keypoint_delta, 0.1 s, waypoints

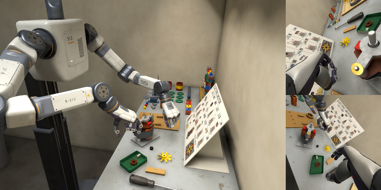R -70 461 682, -3 100 -2, 96 3 28, 54, tips 15 12 124, 24 82 126, 6 81 126, -10 40 66, -21 39 59. L 137 577 903, 7 100 2, -36 0 93, 0, tips 18 -35 106, 19 -55 108, 6 -45 63, -10 -42 56, -22 -41 51. Base. Camera 644, 0 39 92, 100 1 0

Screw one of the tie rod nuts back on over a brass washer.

R500500500496500499504500501t500500500i500501500m500501500l500500499 L492453497496500501501500503t500495498i501505497m500500500r500500500l500499500 B500500500
